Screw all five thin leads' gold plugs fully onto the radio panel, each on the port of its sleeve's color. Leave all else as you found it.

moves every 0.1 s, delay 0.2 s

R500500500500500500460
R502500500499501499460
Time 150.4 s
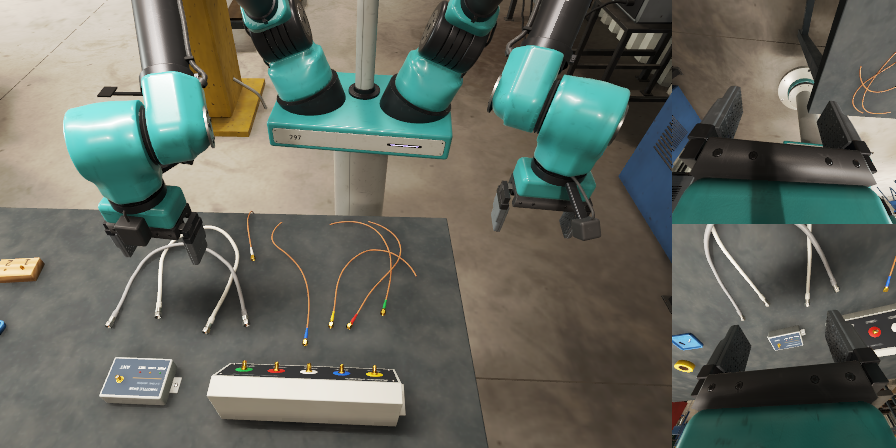C547 R433621348500600500599500485094 L573622360501600500401501514094

R504500499498503498460
R507500499497507496465
R511500498496511493500
R514500497495513492500
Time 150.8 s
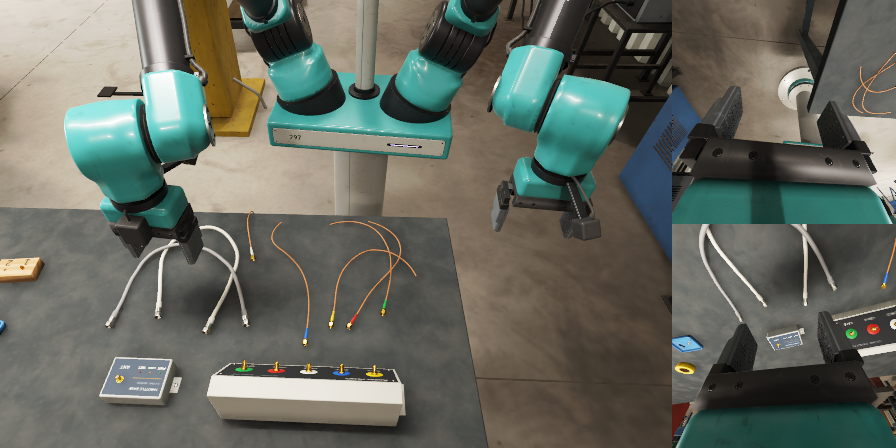C547 R434621348502600498599498483076 L573622360501600500401501514094

R515501497494514491500
R515501497494515491500
R515500497495515491500
R516501497496515490500
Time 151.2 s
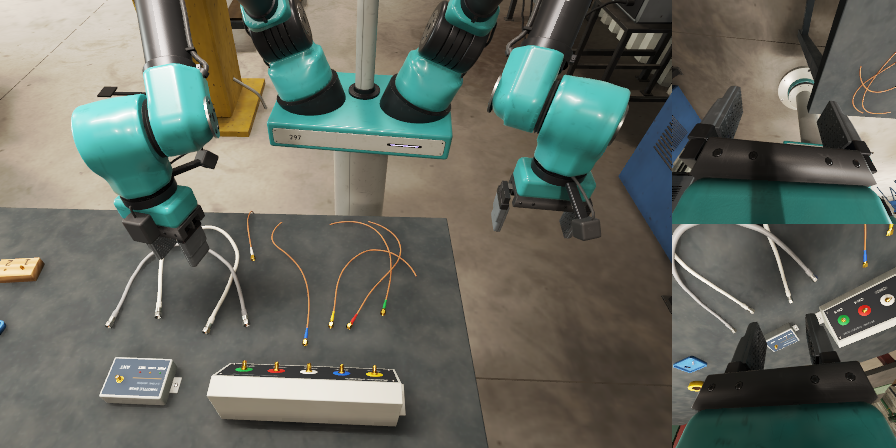C547 R440621347513598488591483463050 L573622360501600500401501514094

R515502497496516490500
R515502497497515490500
R515501497497515490500
R514502497497515490500
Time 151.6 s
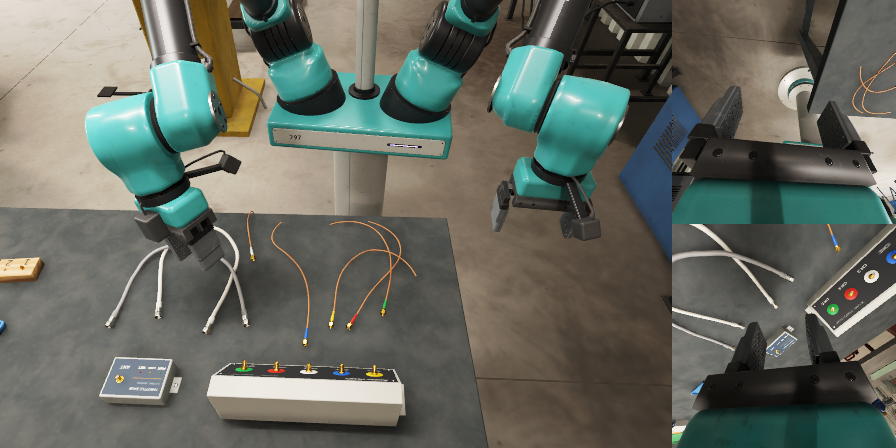C547 R447622346523595478577468445050 L573622360501600500401501514094

R514502498498515490500
R514502498498515490500
R514502497498516490500
R514502497499516490500
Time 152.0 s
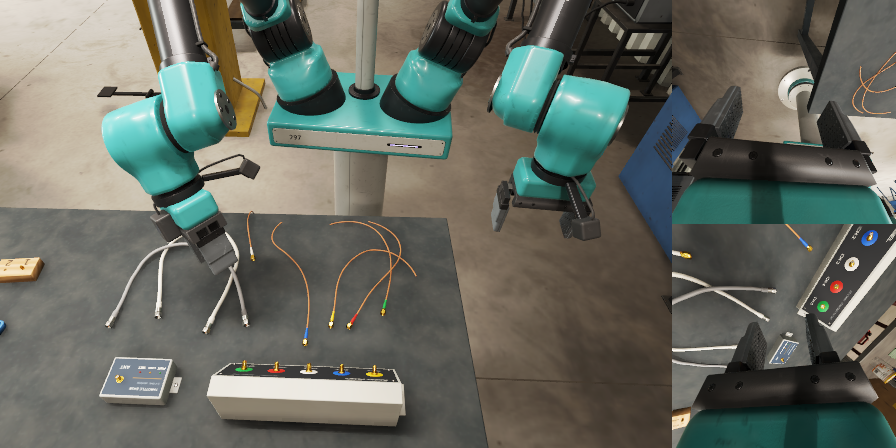C547 R454622344531590468557456430050 L573622360501600500401501514094

R514502497499515490500
R514502497499515490500
R514502497499515490500
R515502497500515490500
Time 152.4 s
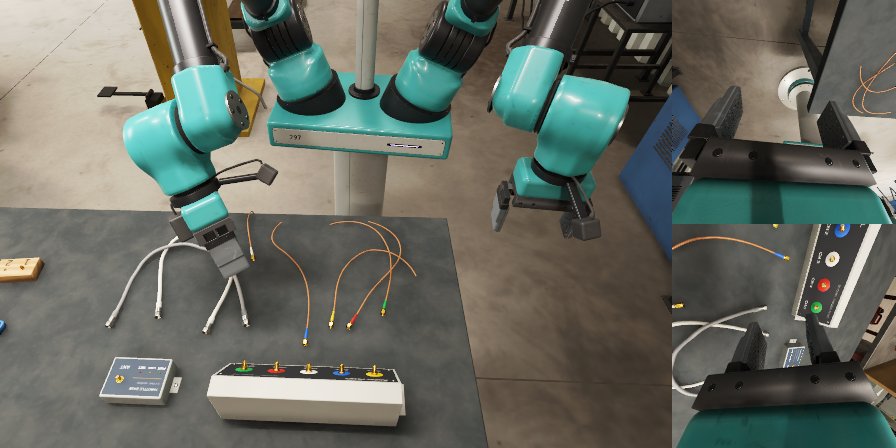C547 R460623343535584458531447421050 L573622360501600500401501514094

R514503497500515490500
R513503497500515490500
R513502498500515490500
R514502498500515490500
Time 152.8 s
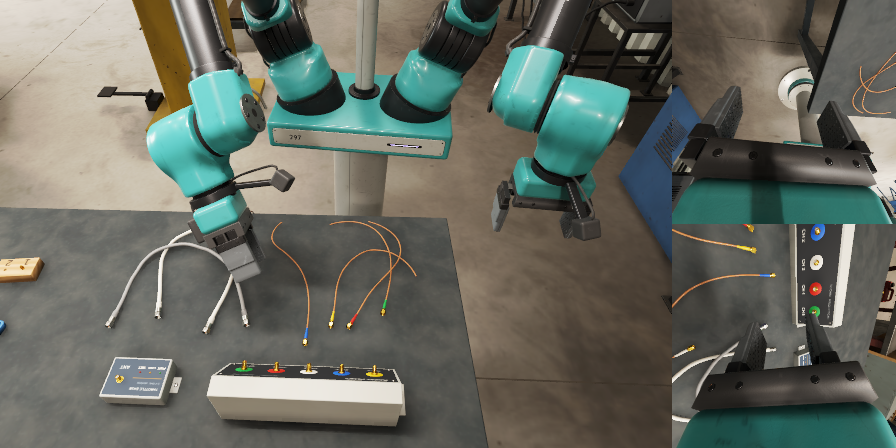C547 R466624342537578449504444417050 L573622360501600500401501514094

R514503497500515490500
R513503497500515490500
R513503498500516490500
R514503498500515490500
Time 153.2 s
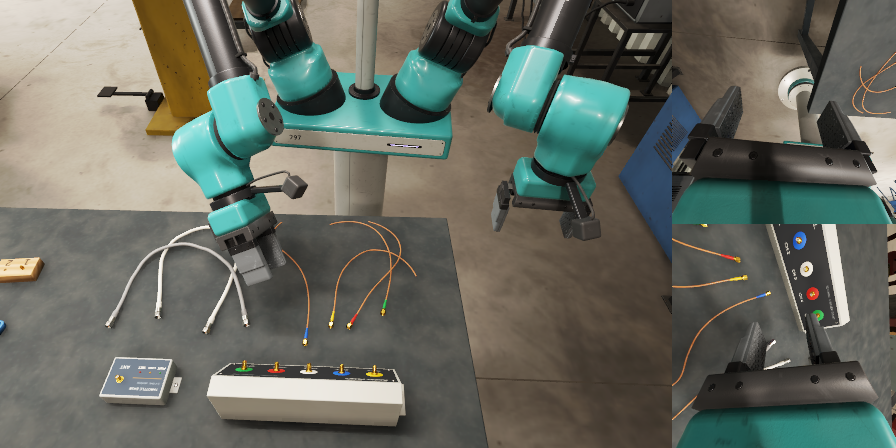C547 R472626340536572441476446419050 L573622360501600500401501514094

R514504497500515490500
R513504497500515490500
R513504497500515491500
R513504497500515490500
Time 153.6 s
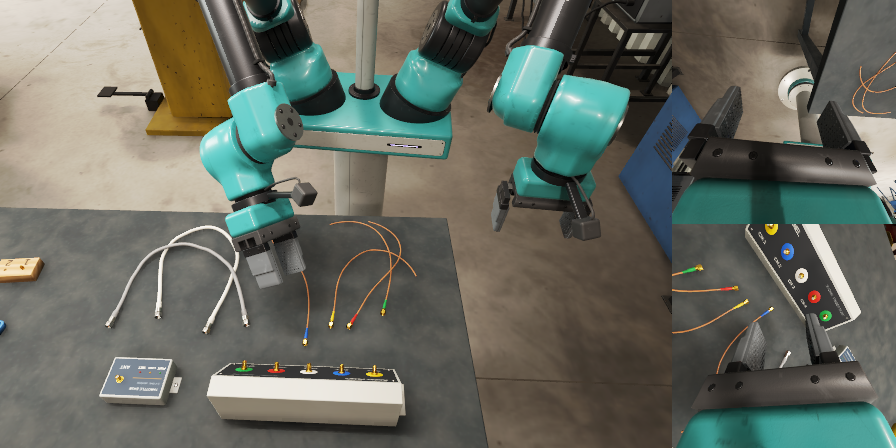C547 R478627339531568433450452428050 L573622360501600500401501514094

R512505497500516490500
R512506498500515490500
R512506498500515490500
R512507498499516491500
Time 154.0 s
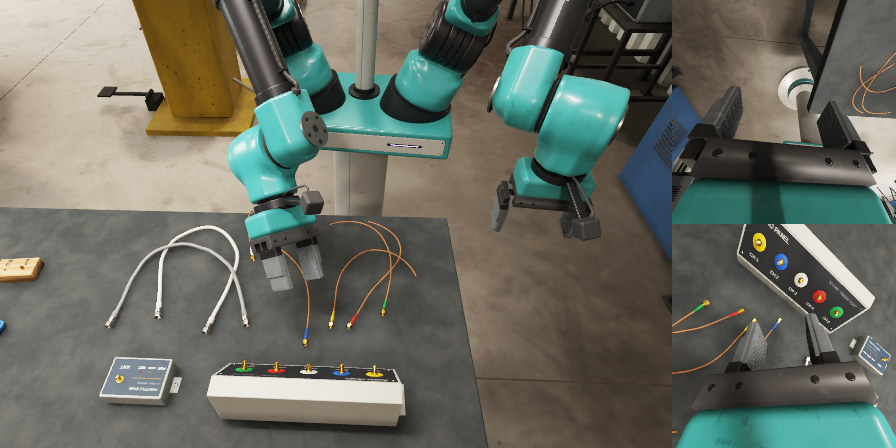C547 R483629338525563427427462443050 L573622360501600500401501514094

R512508498499516491500
R510509498500516491500
R509510498500516491500
R509510498499516491500
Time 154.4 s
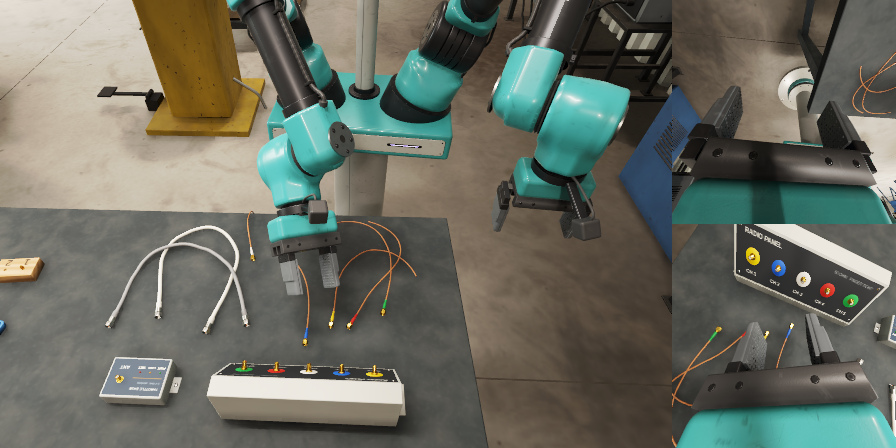C547 R488632337517560422413472460050 L573622360501600500401501514094

R508511498498516492500
R507512498498516492500
R507512499498516492500
R506511499498516492500
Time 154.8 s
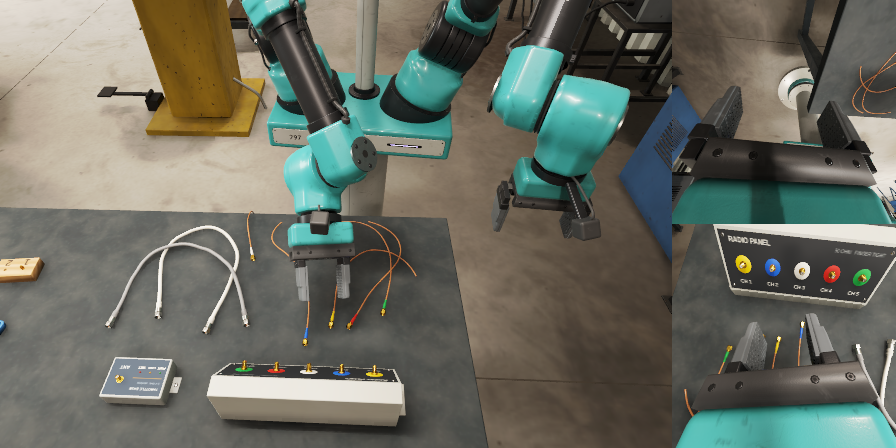C547 R492637336503557418402485486050 L573622360501600500401501514094

R505511499498515493500
R504509499498512494500
R503507500499508496500
R502503500499505498500
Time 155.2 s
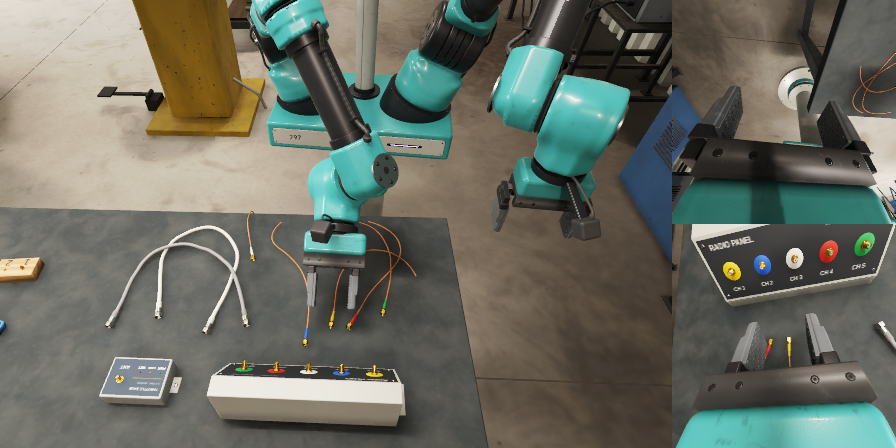C547 R494642336491555417400497509050 L573622360501600500401501514094

hold
R500501500
hold
hold
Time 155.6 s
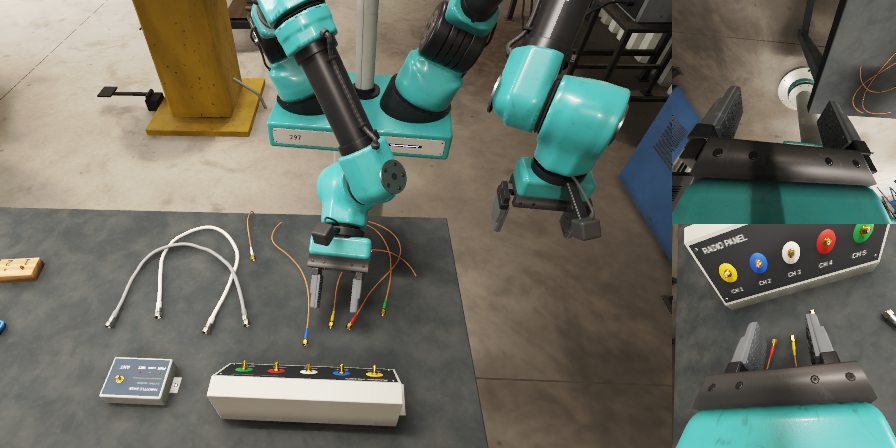C547 R495643336487554417401500515050 L573622360501600500401501514094

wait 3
R499504501500501500472
R498510501
R497515501500502500500
R496517501500502500500
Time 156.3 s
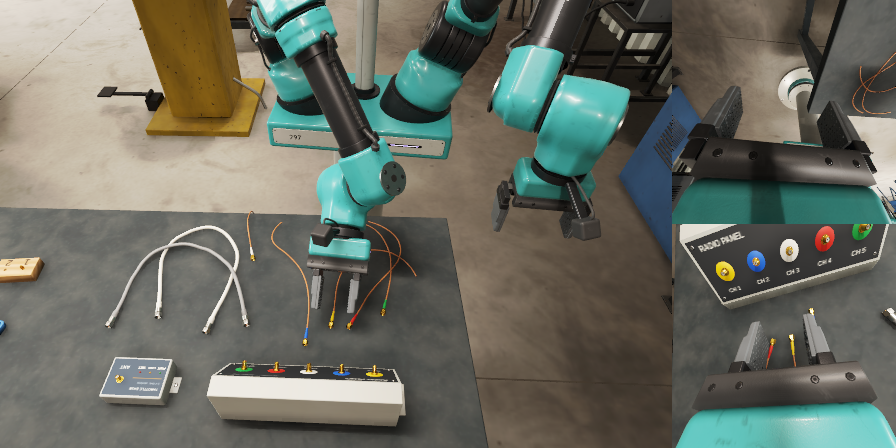C547 R495645336487554417401500516041 L573622360501600500401501514094

R497515501
R499511501500501500500
R500507500
R501505500
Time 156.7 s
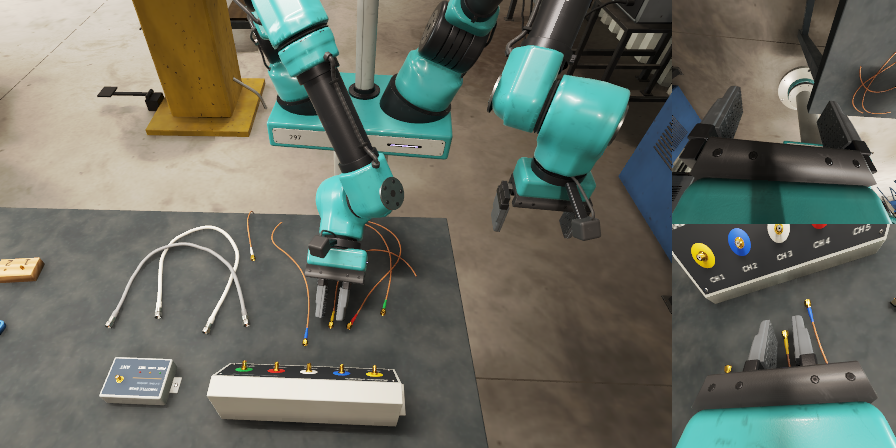C547 R493651337485555418402500518022 L573622360501600500401501514094

hold
hold
R500501500
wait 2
R500500500500500499478
hold
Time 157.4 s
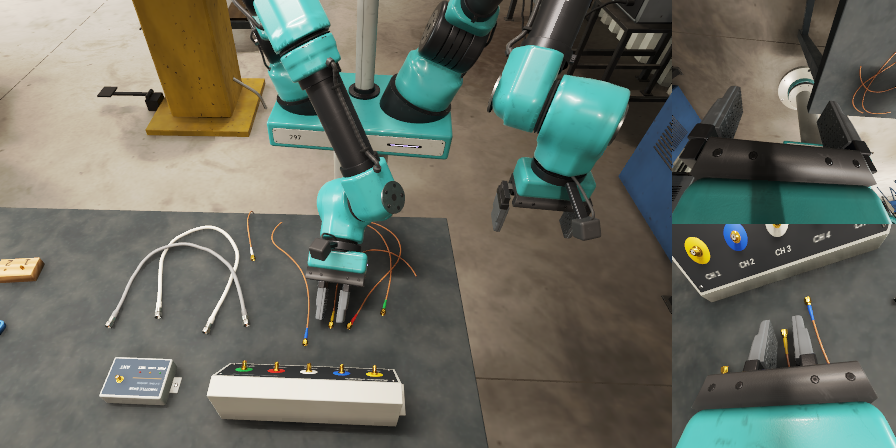C547 R493653337484554418402500519022 L573622360501600500401501514094

hold
hold
hold
hold
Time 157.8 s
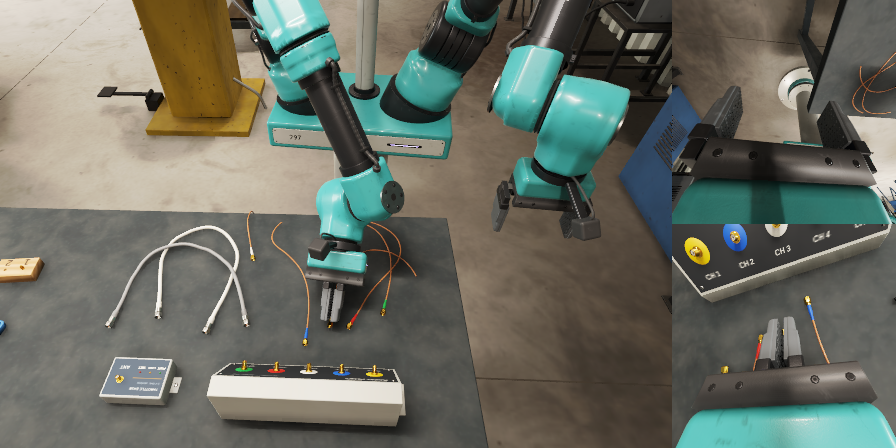C547 R493653337485554417402500519004 L573622360501600500401501514094

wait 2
R501498500
R500494500
R500489500501501501500
R500485499501502503500
R500480498503504505500
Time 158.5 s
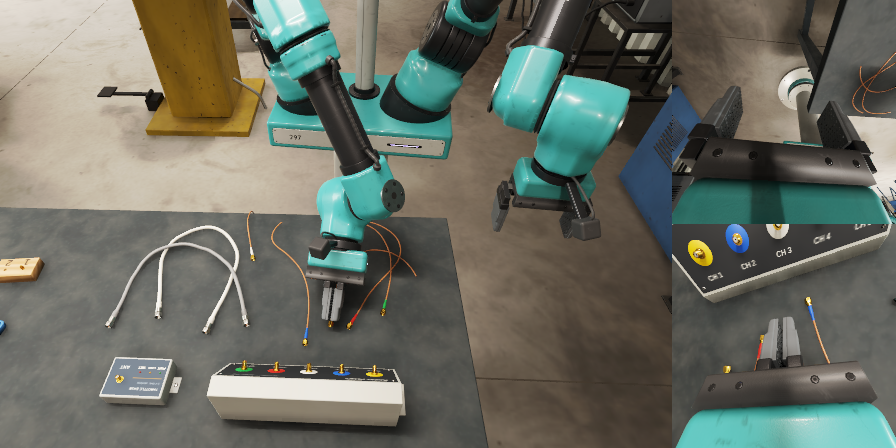C547 R493652337485554417402501519003 L573622360501600500401501514094

R499478497506506507500
R501477495509507508500
R503477494511507507500
R505479492513506504500
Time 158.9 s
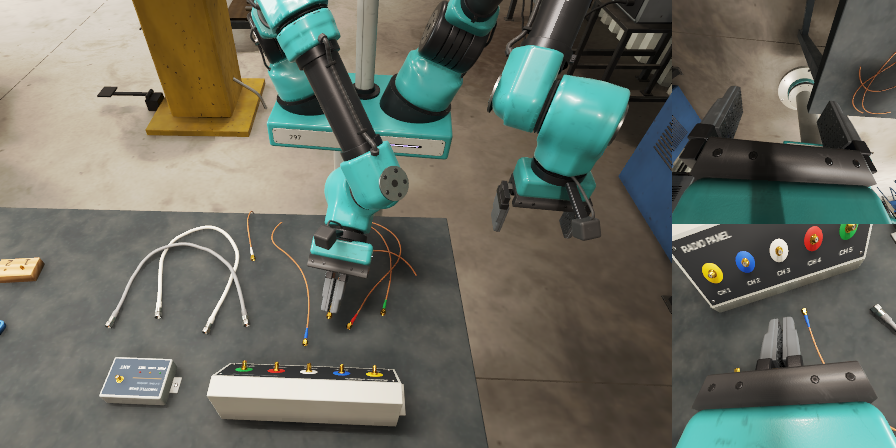C547 R493645336478556420403494523003 L573622360501600500401501514094

R508483489515505501500
R511489486517502498500
R513495484517500496500
R514499482516498494500
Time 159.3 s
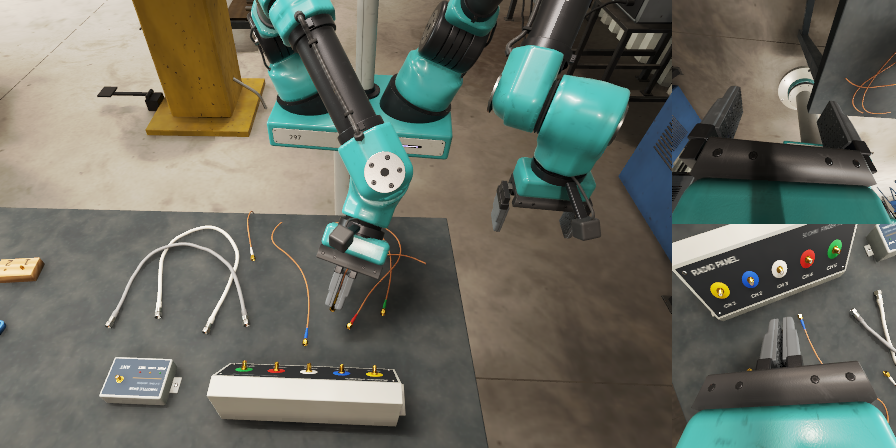C547 R496634333465569437407480531003 L573622360501600500401501514094

R515501482515495492500
R515502483514494490500
R514503484513493489500
R513504484510492489500
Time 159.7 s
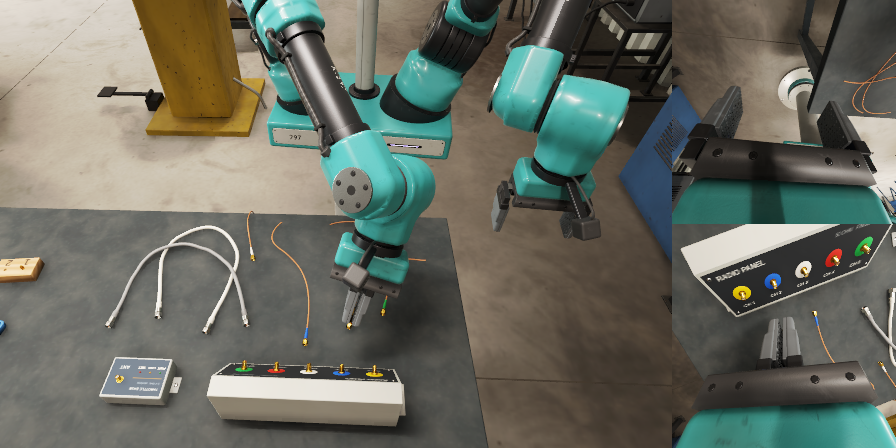C547 R502633325473585455404481523003 L573622360501600500401501514094

R511505485508492489500
R509505487506493491500
R504506489503495494500
R502506492
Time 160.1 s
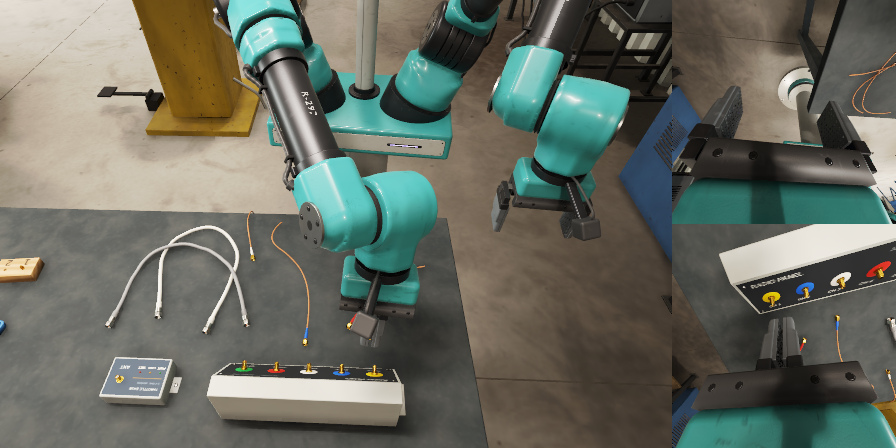C547 R508634319489594467401493511003 L573622360501600500401501514094

R500504495
R500502498500500500500
hold
hold
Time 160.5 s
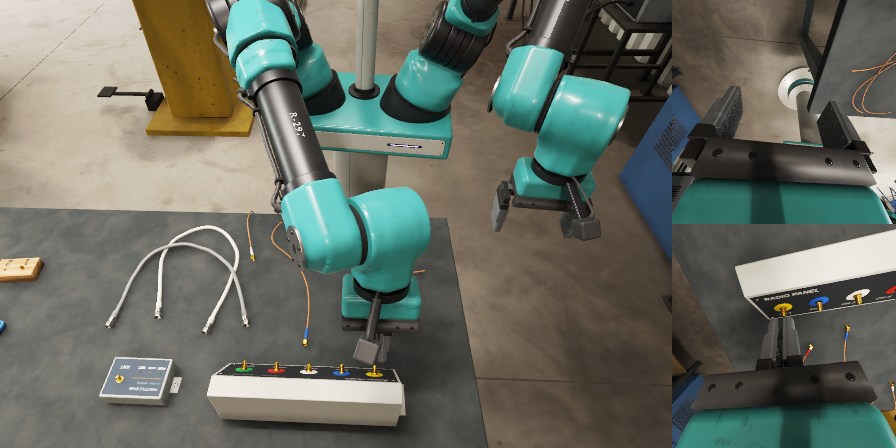C547 R510636315498595470400500505003 L573622360501600500401501514094

hold
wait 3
R500501499
R499501498
R499503497
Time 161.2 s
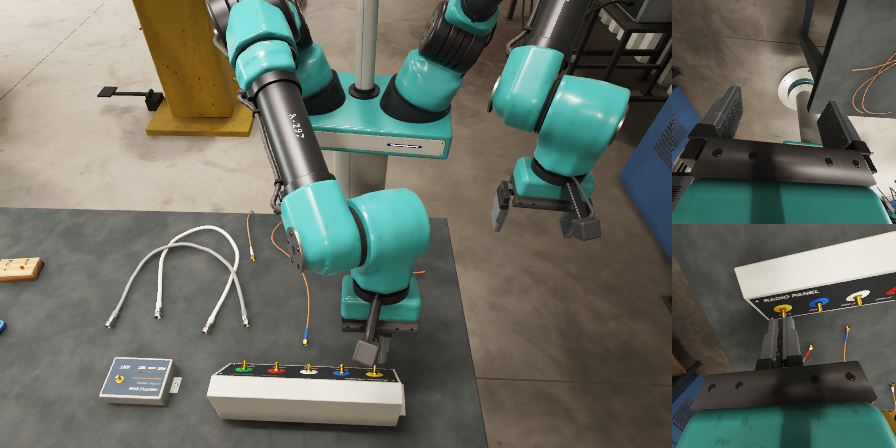C547 R510636315498596471400500505003 L573622360501600500401501514094

R500504496
R500504495
R499503496
R499503497
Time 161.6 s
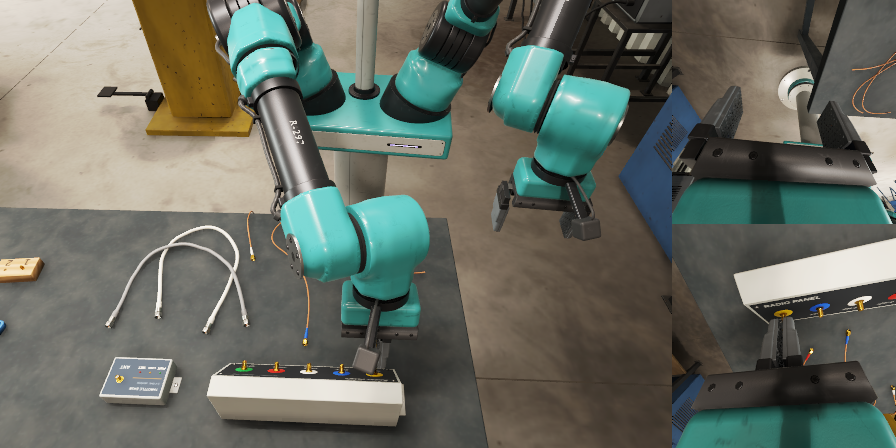C547 R509637313498596471400500505003 L573622360501600500401501514094

R500502497
R500501498
R500501498
R500501498
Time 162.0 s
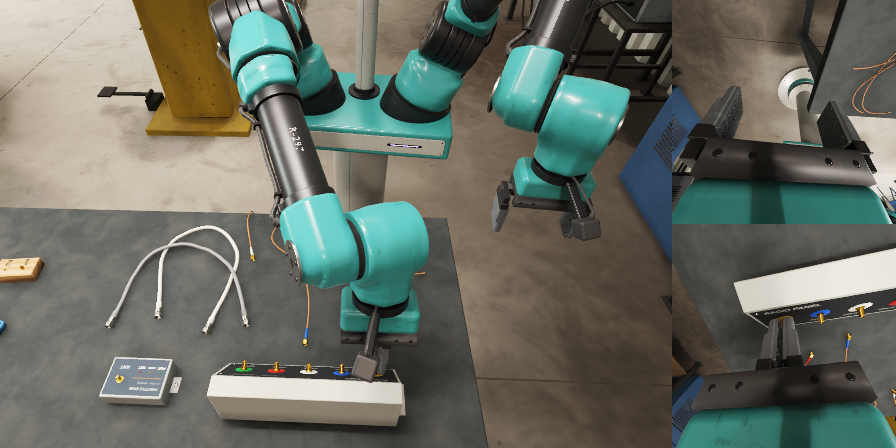C547 R509638312498596471400500505003 L573622360501600500401501514094

R500502499
hold
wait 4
R500501500500500500517
hold
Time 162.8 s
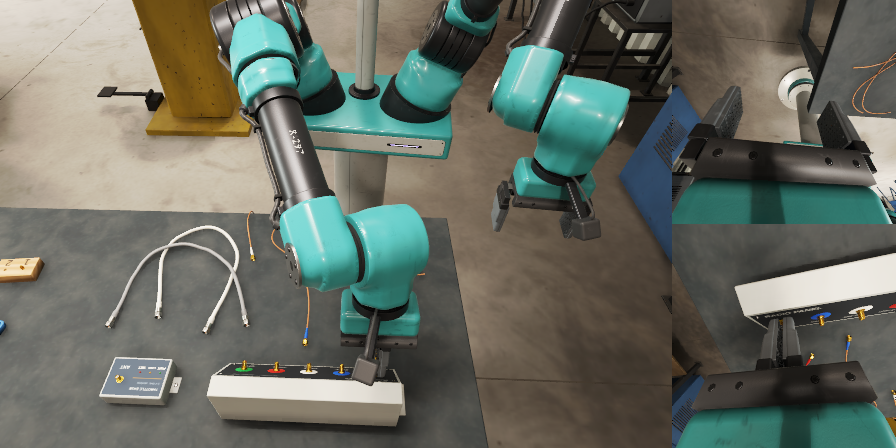C547 R509639311498596471400500505003 L573622360501600500401501514094

hold
hold
hold
hold
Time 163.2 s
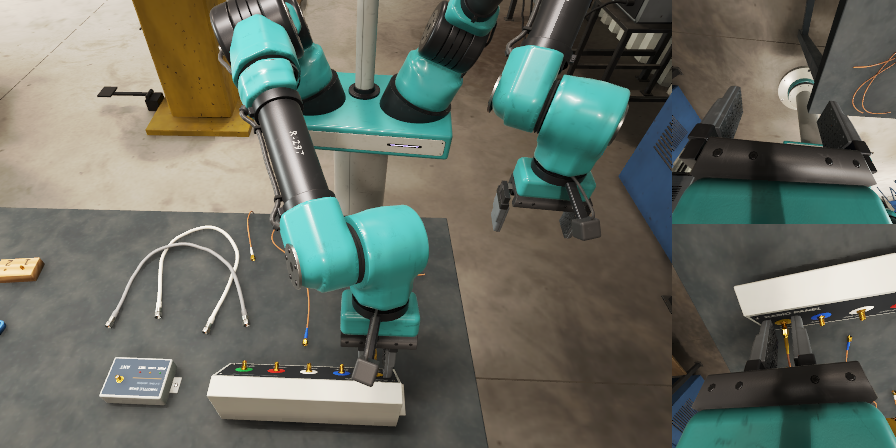C547 R509639311498596471400500505020 L573622360501600500401501514094

R499500500499500500500
R499501500496500500500
R499502500491500501500
R500503500487500501500
R500503501484500501500
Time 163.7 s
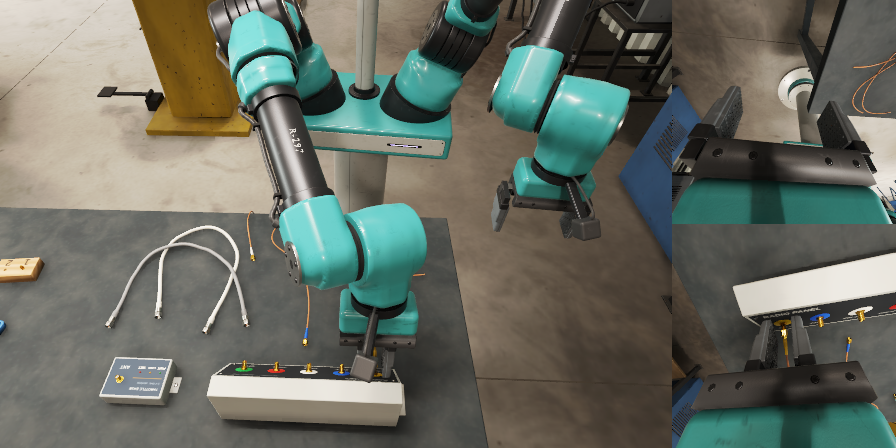C547 R509639311498594466400500505020 L573622360501600500401501514094

R500503501482500501500
R500503501482500501500
R501503501483500501500
R501503501485500501500
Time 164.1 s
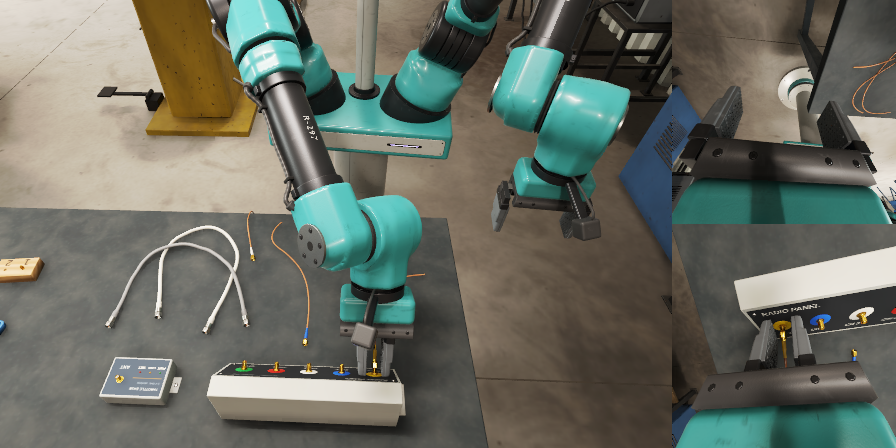C547 R509641311496583444400499506020 L573622360501600500401501514094

R500502501486499501500
R500502500487499500500
R501502500489500500500
R500502500491500501500
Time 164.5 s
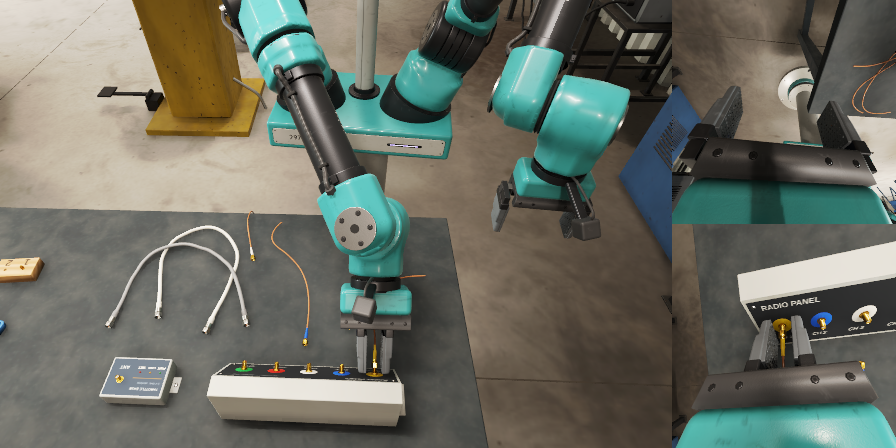C547 R509642312496568427400499504020 L573622360501600500401501514094

R501500500493500501500
hold
R500500500499501500500
hold
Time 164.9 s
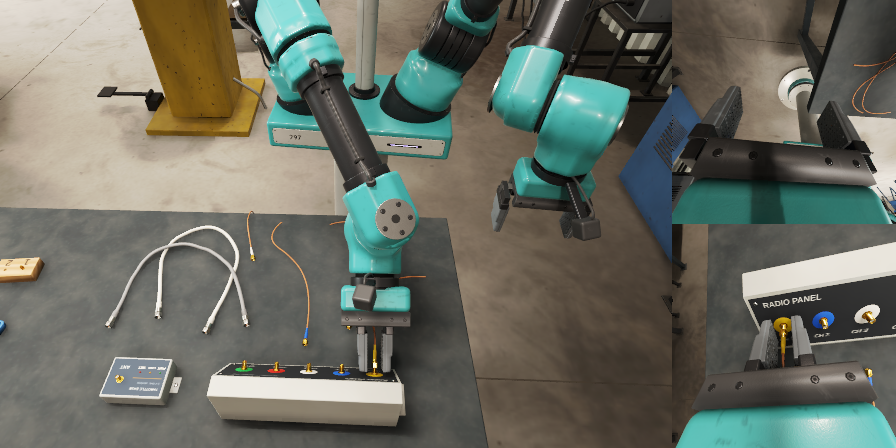C547 R509642312497558419400500504020 L573622360501600500401501514094

hold
hold
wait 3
R500499499500495506495
R500499498500490514500
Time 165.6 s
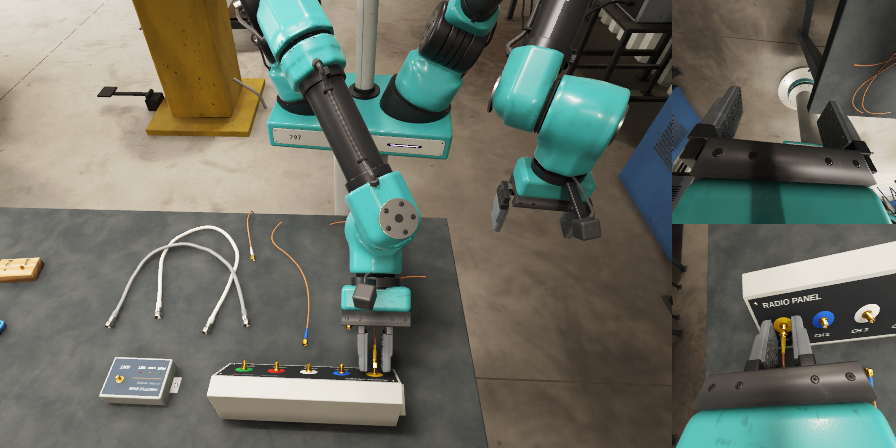C547 R509642312496558419400500505020 L573622360501600500401501514094

R500499498501485521500
R500500499501481527500
R499499500501479529500
R500500500501481527485
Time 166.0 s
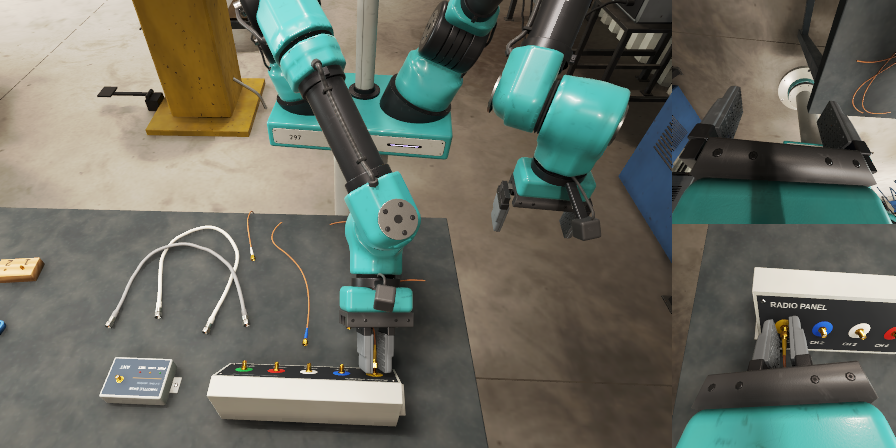C547 R509642311496558419404476487015 L573622360501600500401501514094

R500500500
R500500500500503497500
R500500500499515479500
R500500500499523467500
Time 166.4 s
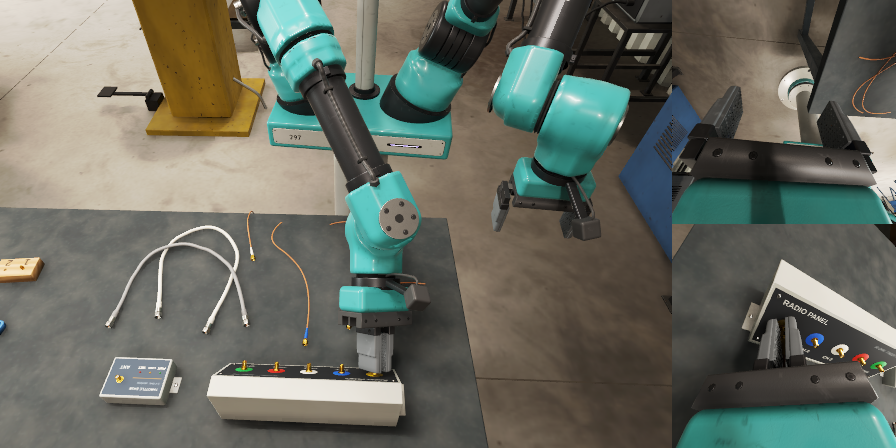C547 R509642311496558418419451469008 L573622360501600500401501514094

R500500500499526462500
R500500500498528461500
R500500500498528462500
R500500500498527462500
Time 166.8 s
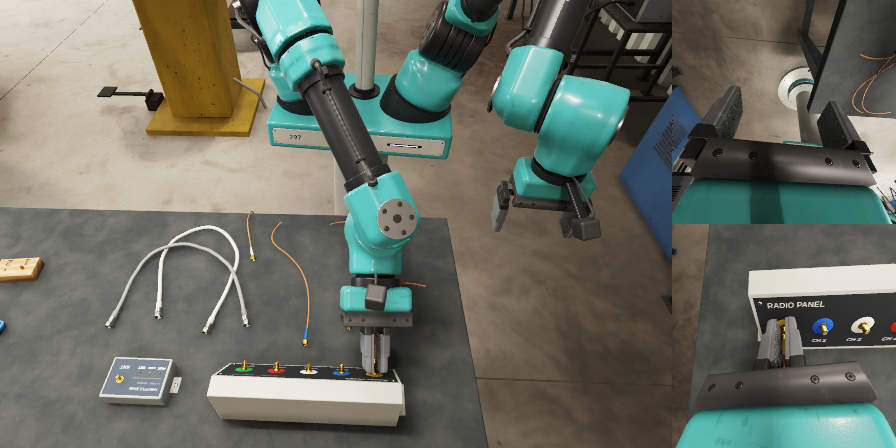C547 R509642311497558419400497502008 L573622360501600500401501514094

R500500500499527462500
R500500500499527462500
R500500500498527461500
R500500500498525465510
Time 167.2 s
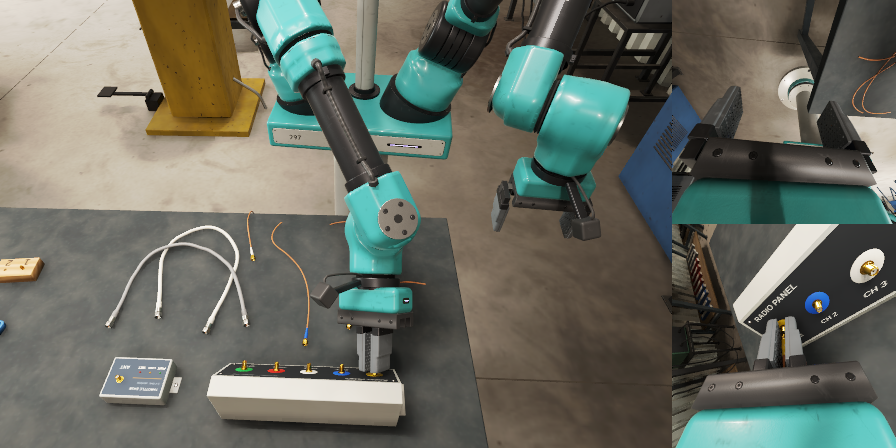C547 R509642311496558419424551540008 L573622360501600500401501514094

R500500500500513482508
R500500500501498502500
R500500500501485522500
R500500500501475536500
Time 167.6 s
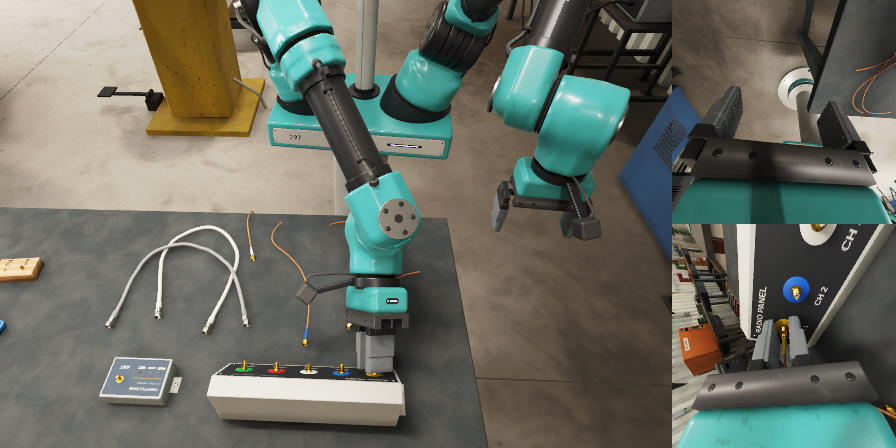C547 R509642311496558419460574554016 L573622360501600500401501514094

R500500500502470542500
R500500500502469543500
R500500500502470542500
R500500500502470542500
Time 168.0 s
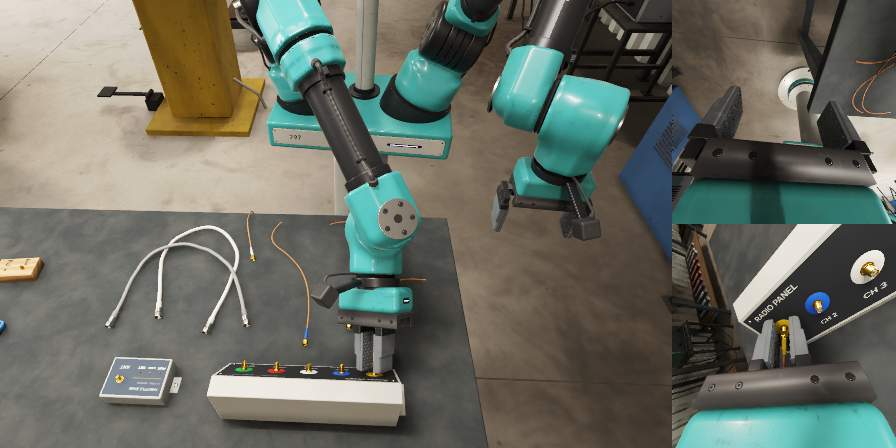C547 R509642311496558419412537531016 L573622360501600500401501514094

R500500500501470542500
R500500500501470542500
R500500500502469543500
R500500500502470542500
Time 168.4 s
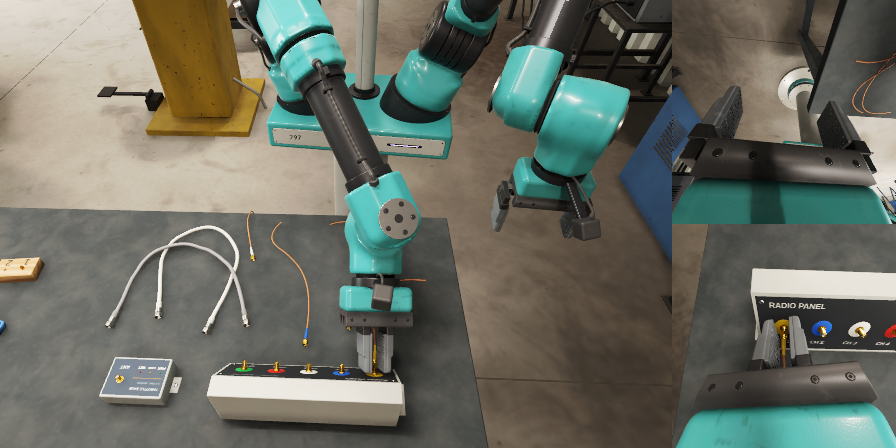C547 R509642311496558418402483492016 L573622360501600500401501514094

R500500500502470542500
R500500500502470543500
R500500499502470543500
R500500500502469542500
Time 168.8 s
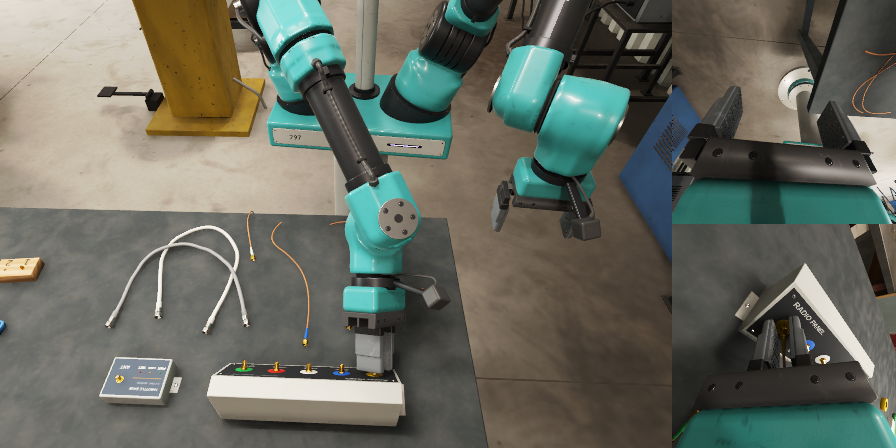C547 R509642311496558419445431453016 L573622360501600500401501514094

R500500500502469542500
R500500500501473539485
hold
R500500500500501498500
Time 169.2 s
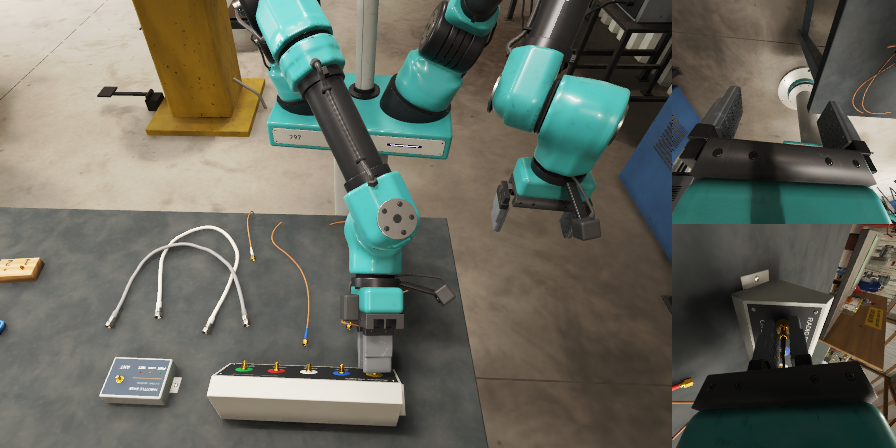C547 R509642311496558419530423444016 L573622360501600500401501514094

R500500500500515478500
R500500500499525464500
R500500500498530458500
R500500500498530458500
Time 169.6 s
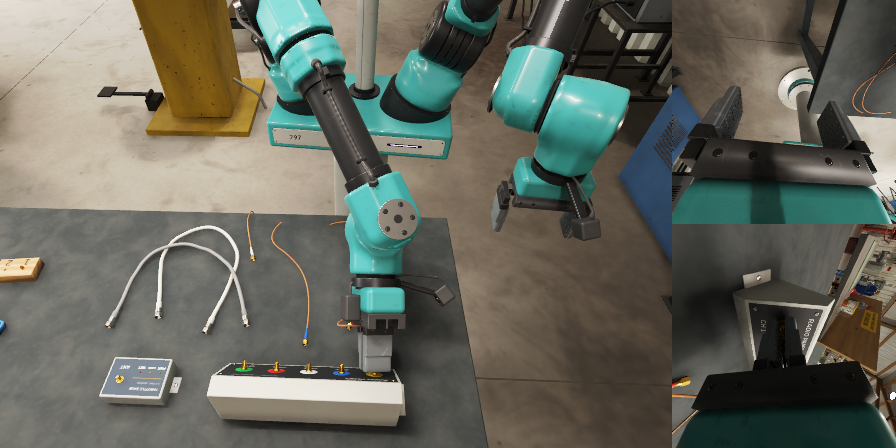C547 R509642311496558419516420442008 L573622360501600500401501514094

R500500500498530458500
R500500500498530457500
R500500500499530457500
R500500500499530457500
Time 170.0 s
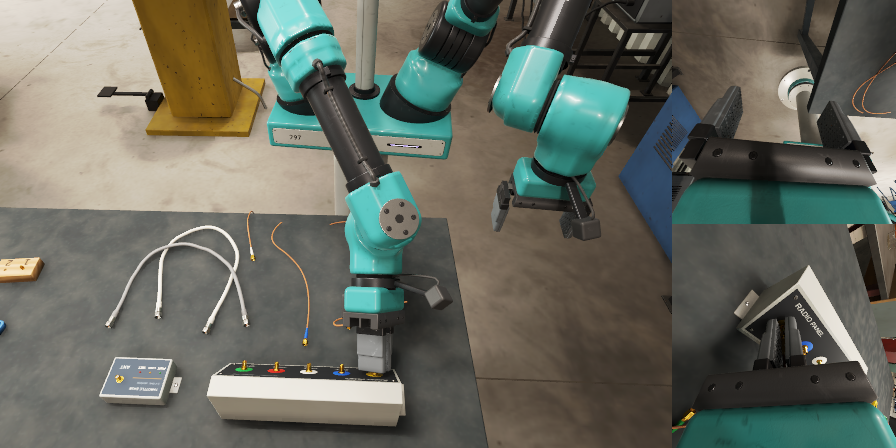C547 R509642311496558418441433455008 L573622360501600500401501514094

R500500500498531458500
R500500500498531458500
R500500500498530457500
R500500500498530458500
